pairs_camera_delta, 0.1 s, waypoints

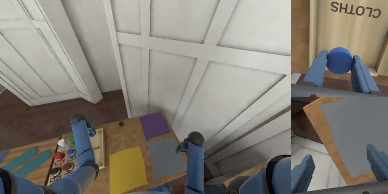R 275 384 685, 0 71 71, -100 2 -3, 94. L -438 299 786, 1 71 71, -96 20 -19, 43. Base. Camera 875, 0 -71 -71

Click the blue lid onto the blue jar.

R: position x=+0 y=+0 z=+0 rotation rx=+0.0 ry=+0.0 rz=+0.0 | L: position x=-68 y=+44 z=-44 rotation rx=+0.0 ry=-0.1 rz=-0.1 grip=-10 | base forward=+0 left=+0 turn_left=+0.0
